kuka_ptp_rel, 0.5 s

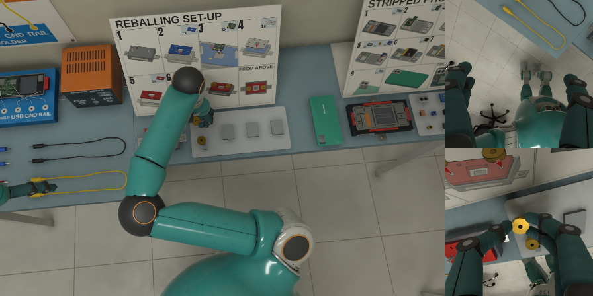R joints 158 -16 116 109 72 89 -106, 500 -243 43, 1 0 -100, -66 -75 -1, 17, tips 0 -17 145, 12 16 147, -12 17 146. L joints 164 70 -87 85 -54 115 -34, 469 194 274, 0 0 -100, 0 -100 0, 126, tips 0 75 145, 12 -74 147, -12 -74 147. Torso joints 278. Base. Camera 162 -96 987, 23 -16 -96, -58 -81 0

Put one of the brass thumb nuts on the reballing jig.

R: PTP_REL {A1 5.74, A2 -4.27, A3 1.84, A4 -7.37, A5 -2.35, A6 5.14, A7 -29.00}
R: GRIP(1.7)
L: PTP_REL {A1 0.06, A2 -0.08, A3 0.01, A4 -0.12, A5 0.00, A6 0.07, A7 -0.01}
